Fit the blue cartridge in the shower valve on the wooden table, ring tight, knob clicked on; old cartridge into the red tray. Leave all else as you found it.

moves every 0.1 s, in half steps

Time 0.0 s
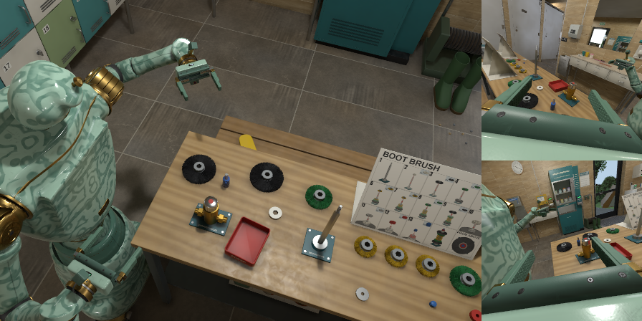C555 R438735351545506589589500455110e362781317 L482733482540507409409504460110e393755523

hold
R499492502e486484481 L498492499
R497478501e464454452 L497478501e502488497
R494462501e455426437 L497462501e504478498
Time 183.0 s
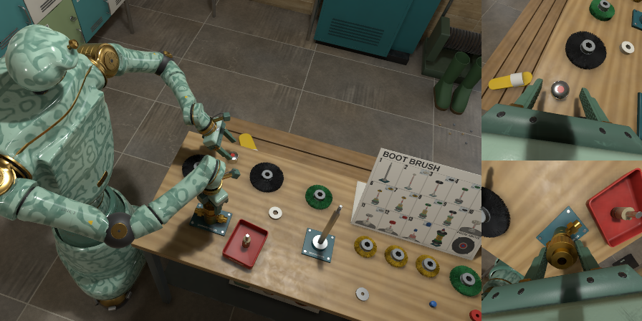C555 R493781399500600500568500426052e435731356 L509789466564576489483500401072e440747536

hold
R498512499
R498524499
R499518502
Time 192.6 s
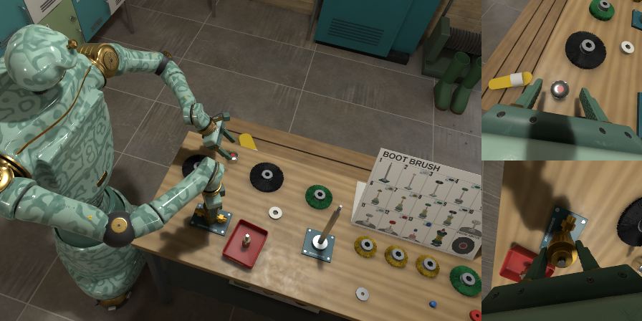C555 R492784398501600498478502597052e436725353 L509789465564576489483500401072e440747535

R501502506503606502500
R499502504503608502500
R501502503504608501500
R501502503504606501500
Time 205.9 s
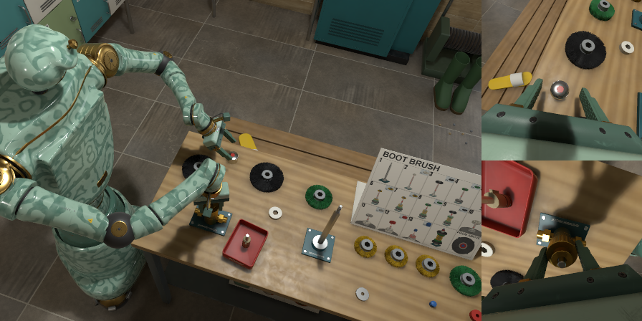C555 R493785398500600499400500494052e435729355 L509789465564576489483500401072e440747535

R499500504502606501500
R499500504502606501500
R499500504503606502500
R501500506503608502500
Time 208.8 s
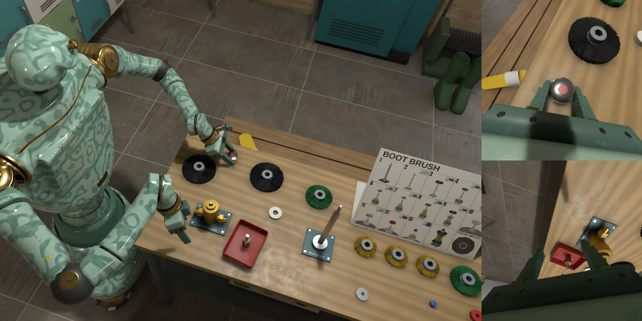C555 R474767368528595490474518595070e417718315 L511801465564576489483500401043e438752532

R446492411472452484500 L498500499500500500490
R447490414471452483500
R445490413469452485500
R445490413468454486500
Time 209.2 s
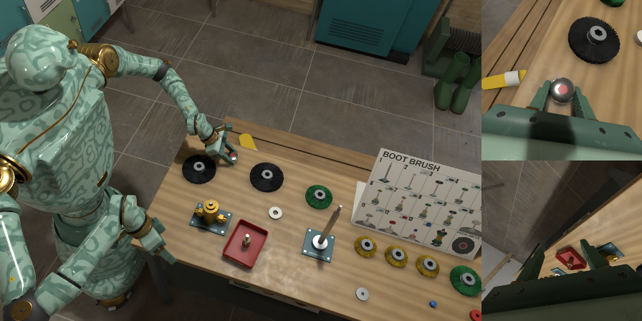C555 R463765350544588484447540574070e396719300 L511801465564576489483500401043e438752532

R447490414467456485500
R458492436473468490500
R479494470486484496500 L499500502
hold
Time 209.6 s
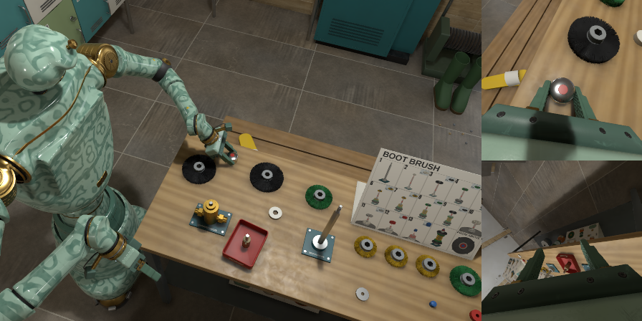C555 R454763336555582481435556551070e376717293 L511801465564576489483500401043e438752532

hold
R500500500
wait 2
R500502500 L502500501
hold
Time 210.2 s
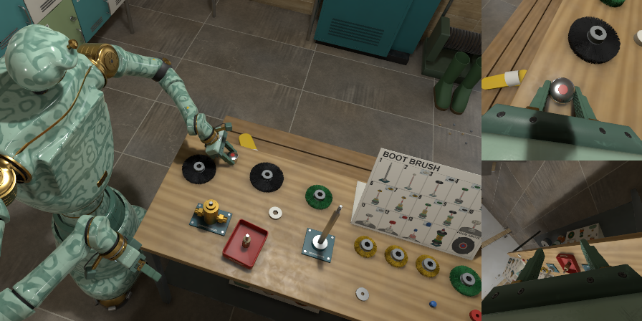C555 R454764336554582481435556551070e376717293 L511801465564576489483500401043e438752532

hold
hold
L498460496
L494420487500504500500
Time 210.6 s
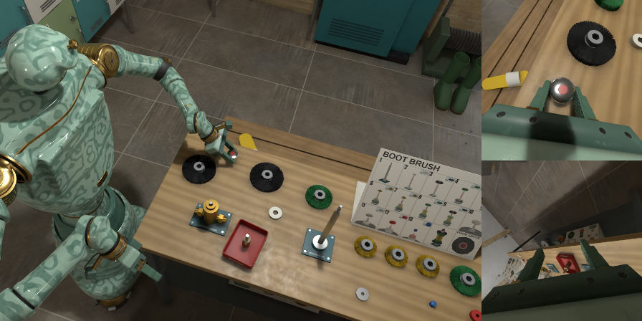C555 R454764336554582481435556551070e376717293 L511796464564576489483500402043e438751533

L483408467500510500500
L471418450500516500500
L462436431500522500500
L456454418500526500500
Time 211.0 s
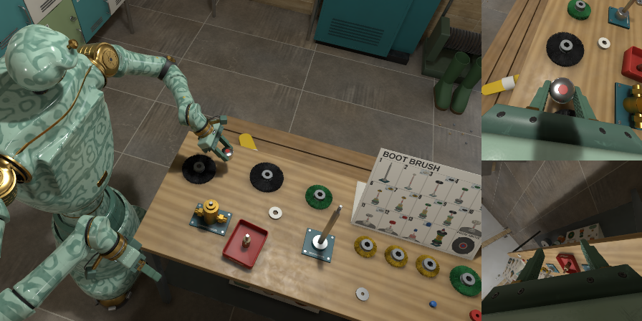C555 R454764336554582480435556551070e376717293 L505780453562576481470500405043e443749531

L452464413500528500500
L449468411500528500500e519524450
L449468411500528500500e520526444
L449470414500528500500
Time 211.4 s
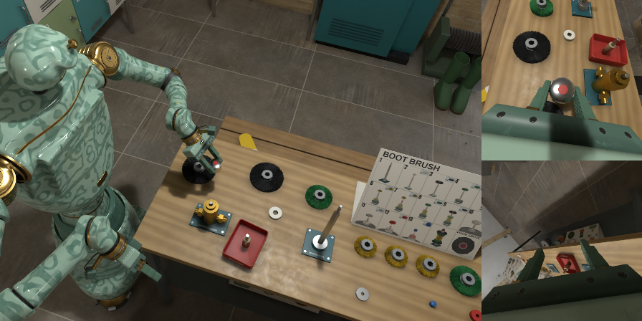C555 R454764336554582480435556551070e376717293 L494774434557576469451501413043e448754520

L448470412499528502500
L449470411499528502500
L448470412500528500500
L452472420500526500500e519508431
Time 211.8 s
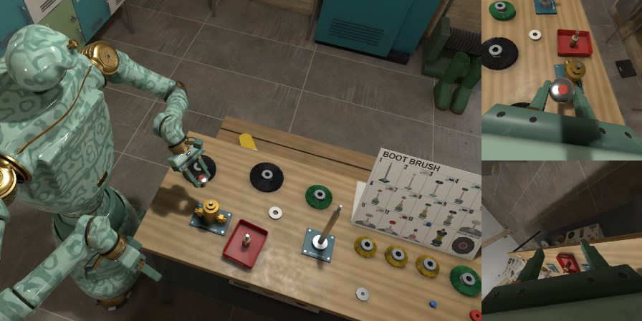C555 R454764336554582480435556551070e376717293 L483768415549576458434501425043e454756506

L470482451499518502500
L488494482
hold
hold
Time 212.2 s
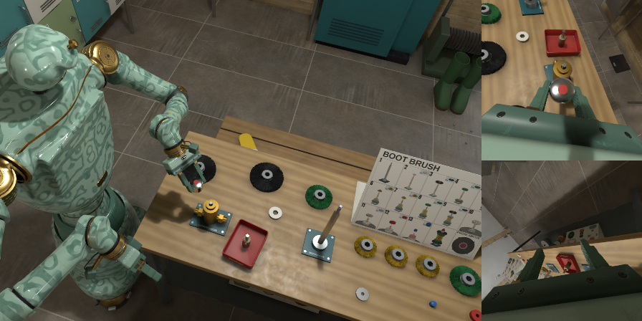C555 R454764336554582480435556551070e376717293 L480766411546576455430500429043e455757500

L534498470491498489500
L563502441482500481500
L558522445482500481500
L537538467486500486500
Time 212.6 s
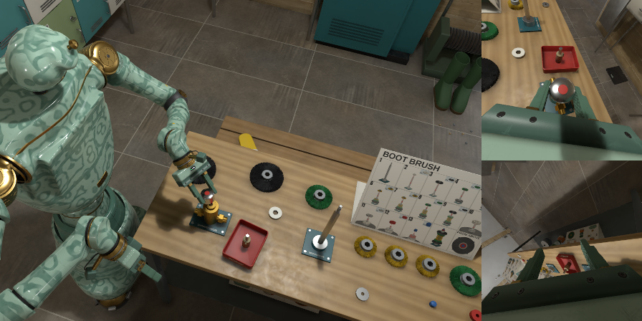C555 R454764336554582481435556552070e376717293 L490768402553568449430500428043e455758497

L514532486
L505514496
L504506498
L506502494502500501500
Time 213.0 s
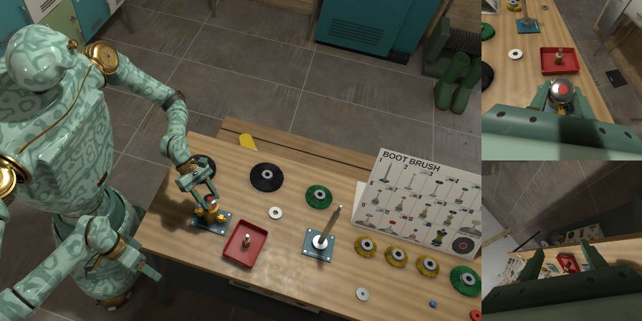C555 R454764336554582481435556551070e376717293 L493773399555564447430500428043e453760498

L503502495507500507500
L504502498513500513500
L504504498514500514500
L503504499514500514500
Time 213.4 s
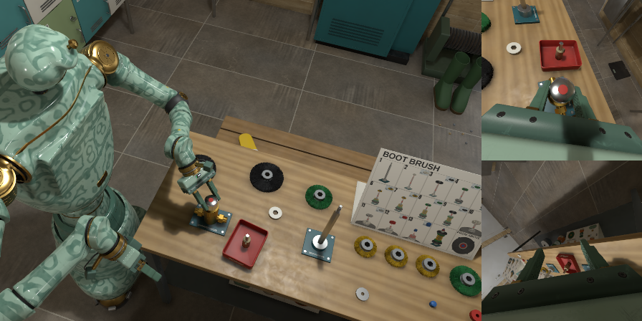C555 R454764336554582480435556551070e376717293 L493774399548574453430500429043e456757493

L501502498
L501500498
hold
hold
L500506500
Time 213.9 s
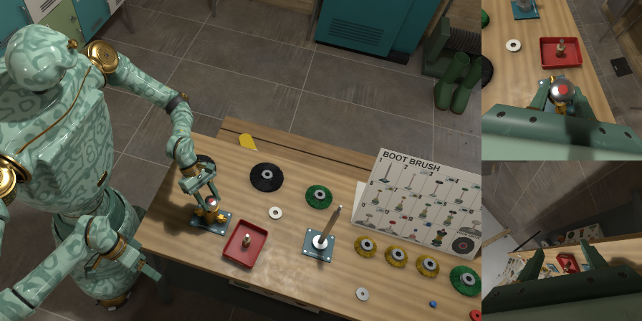C555 R454764336554582481435556551070e376717293 L493774399546576455430500429043e457757491

L499512502
L499516502
L502514501500500500500
L500520500e492510497
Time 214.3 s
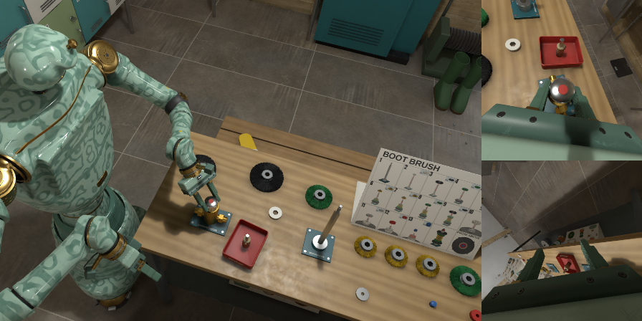C555 R454763336555582480435556551070e376717293 L493776399547575454430500429043e457757492

L500526500
hold
L502524501
hold
hold
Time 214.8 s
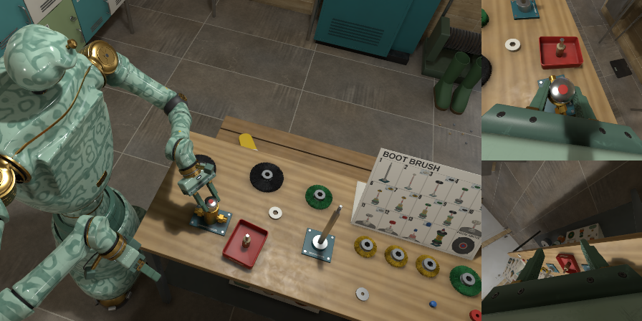C555 R454764336555582481435556551070e376717293 L493776399547575453430500428043e456758492

L502510501
L502500501
L502496501
hold
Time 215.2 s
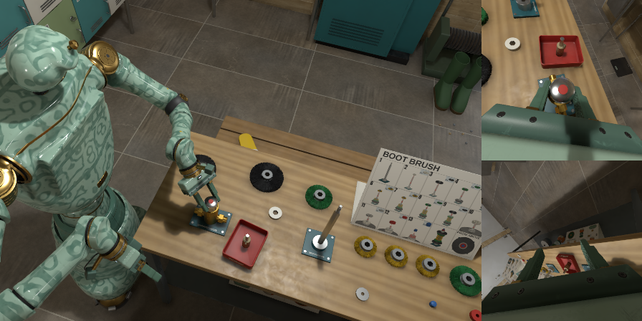C555 R454764336554582481435556551070e376717293 L493776399546576454430500429043e456758492

hold
hold
L502498501502500501531
L502500501
R500500500 L500502500
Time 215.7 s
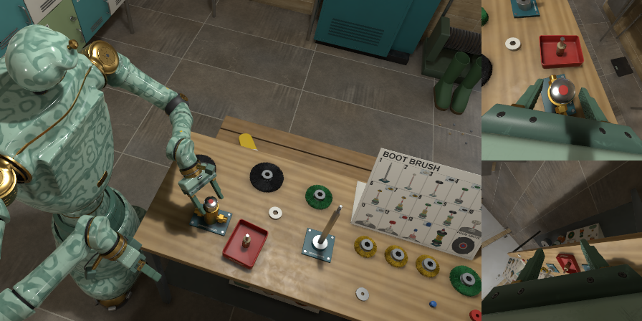C555 R454764336554582481435556551070e376717293 L493776399546576455430500428074e457758491

L495498504
L477476521
L458452542
L448442549
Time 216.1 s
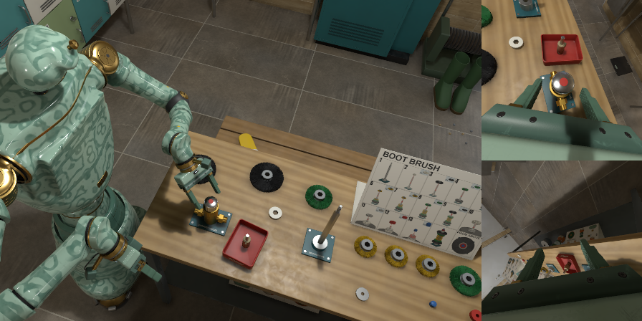C555 R454764336554582481435556551070e376717293 L490773402546576455430500428074e457757495

L448442549e500492529
L448442549
L452446547
L470466531
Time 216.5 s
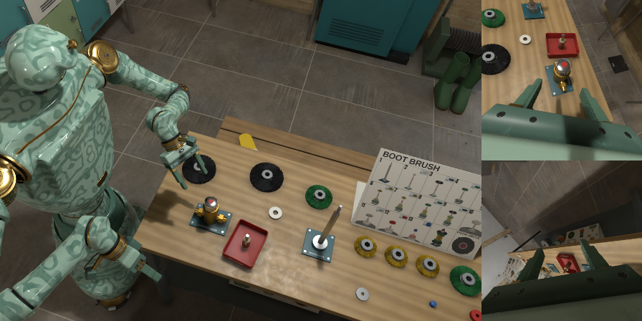C555 R454764336554582481435556551070e376717293 L478759414546576455430500429074e458754501

hold
L497498501500500500500
hold
hold
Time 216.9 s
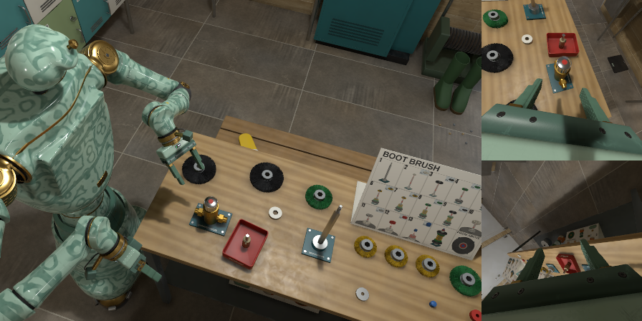C555 R454764336554582481435556551070e376717293 L476757415546576455430500428074e458753502

hold
hold
hold
hold
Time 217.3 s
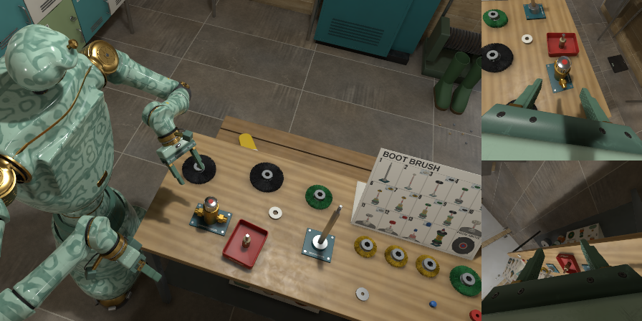C555 R454764336554582481435556551070e376717293 L476757415546576455430500428074e458753502

hold
hold
hold
hold
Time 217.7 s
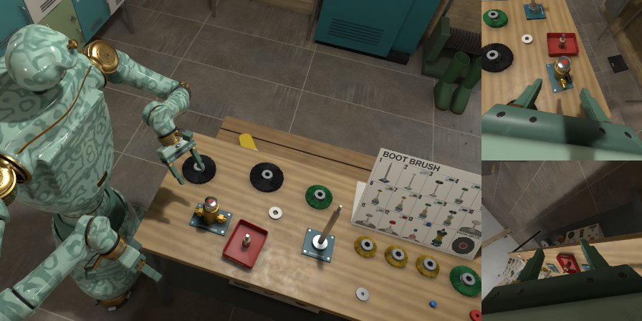C555 R454764336554582481435556551070e376717293 L476757415546576455430500428074e458753502

done
